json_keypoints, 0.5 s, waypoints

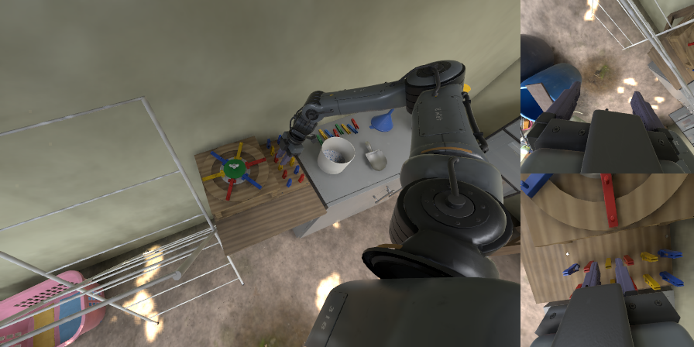R 392 -489 97, 19 29 -94, 84 -54 0, 30. L 320 250 554, 0 0 -100, 0 -100 0, 94. Base. Head -55 62. Camera 197 -53 835, 27 -39 -88, -82 -58 0
{"right": {"points": [369.6, -523.4, 209.8, 370.9, -475.5, 97.0, 413.0, -502.2, 97.2]}, "left": {"points": [319.6, 249.9, 674.3, 319.6, 192.9, 554.3, 319.7, 306.9, 554.3]}, "base": [0.0, 0.0, 0.000], "head": [-0.956, 1.077]}

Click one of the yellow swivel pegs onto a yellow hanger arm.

{"right": {"points": [368.5, -524.2, 205.0, 370.0, -476.6, 92.1, 412.0, -503.4, 92.3]}, "left": {"points": [319.8, 249.9, 674.3, 319.8, 192.9, 554.3, 319.9, 306.9, 554.3]}, "base": [0.1, -0.1, 0.000]}
